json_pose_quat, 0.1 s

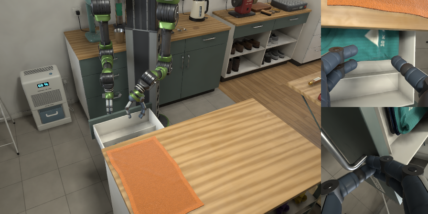R 443 -72 766, 65 24 -72, 68 24 69, 0, tips 0 -7 142, 12 -3 141, -12 4 146. L 579 154 903, 45 4 -89, 55 -80 24, 48, tips 0 33 146, 12 -32 147, -12 -32 147. Base. Camera 1693 548 1901, -77 -17 -62, -23 97 2
{"right": {"position": [0.443, -0.072, 0.766], "rotation": [0.212, 0.533, 0.760, 0.306], "gripper": 0.000, "thumb": [0.000, -0.007, 0.142], "index": [0.012, -0.003, 0.141], "middle": [-0.012, 0.004, 0.146]}, "left": {"position": [0.579, 0.154, 0.903], "rotation": [0.052, 0.921, 0.314, 0.225], "gripper": 0.048, "thumb": [0.000, 0.033, 0.146], "index": [0.012, -0.032, 0.147], "middle": [-0.012, -0.032, 0.147]}, "base": [0.000, 0.000, 0.000]}

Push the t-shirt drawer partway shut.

{"right": {"position": [0.482, -0.044, 0.765], "rotation": [0.210, 0.519, 0.768, 0.311], "gripper": 0.001, "thumb": [0.000, -0.008, 0.143], "index": [0.012, 0.009, 0.147], "middle": [-0.012, 0.004, 0.145]}, "left": {"position": [0.579, 0.154, 0.902], "rotation": [0.053, 0.921, 0.314, 0.224], "gripper": 0.049, "index": [0.012, -0.031, 0.147], "middle": [-0.012, -0.033, 0.147]}}
